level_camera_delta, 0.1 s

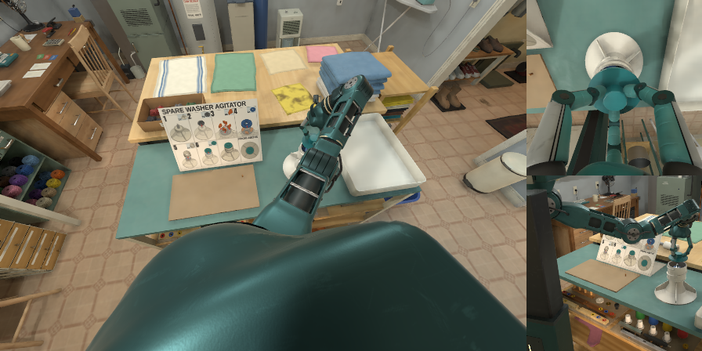R 204 548 493, 0 100 0, 91 0 -42, 31, tips 0 -22 151, 21 12 152, -21 12 152. Camera 767, 0 86 50, 100 0 0

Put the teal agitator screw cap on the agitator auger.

R500506500500500500485t500516492i476487486m524487487
